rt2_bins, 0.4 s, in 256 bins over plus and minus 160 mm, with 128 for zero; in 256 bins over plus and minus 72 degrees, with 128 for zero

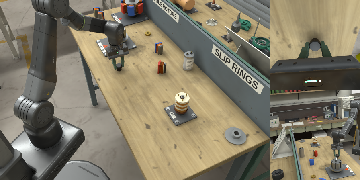R 563 -92 31, 0 0 -100, -80 61 0, 33. Camera -311 -716 903, 60 37 -71, 48 -88 -4

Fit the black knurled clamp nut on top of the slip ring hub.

0 128 128 138 128 128 128 191
